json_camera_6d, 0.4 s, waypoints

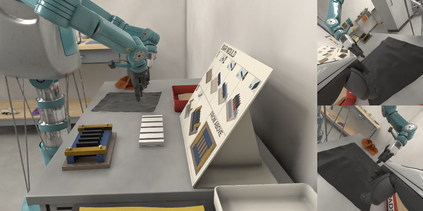R -75 -39 1080, 3 94 34, 12 -34 93, 22, tips 15 21 125, 15 73 126, 6 43 74. L -56 -100 1248, 3 95 32, 7 -32 94, 23, tips 15 -20 124, 15 -73 125, 6 -43 74. Base. Camera 383, -3 -94 -34
{"right": {"position": [-0.075, -0.039, 1.080], "rotation": [-0.993, -0.015, 0.121, 0.119, -0.340, 0.933], "gripper": 0.022, "thumb": [0.015, 0.021, 0.125], "index": [0.015, 0.073, 0.126], "middle": [0.006, 0.043, 0.074]}, "left": {"position": [-0.056, -0.100, 1.248], "rotation": [-0.997, 0.003, 0.073, 0.068, -0.322, 0.944], "gripper": 0.023, "thumb": [0.015, -0.020, 0.124], "index": [0.015, -0.073, 0.125], "middle": [0.006, -0.043, 0.074]}, "base": [0.000, 0.000, 0.000]}

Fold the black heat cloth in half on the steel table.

{"right": {"position": [-0.036, -0.018, 1.083], "rotation": [-0.992, -0.012, 0.122, 0.119, -0.340, 0.933], "gripper": 0.023, "thumb": [0.015, 0.021, 0.125], "index": [0.015, 0.074, 0.126], "middle": [0.006, 0.043, 0.075]}, "left": {"position": [-0.012, -0.079, 1.250], "rotation": [-0.997, -0.003, 0.083, 0.080, -0.338, 0.938], "gripper": 0.023, "thumb": [0.015, -0.021, 0.124], "index": [0.015, -0.074, 0.125], "middle": [0.006, -0.043, 0.075]}, "base": [0.000, 0.000, 0.000]}
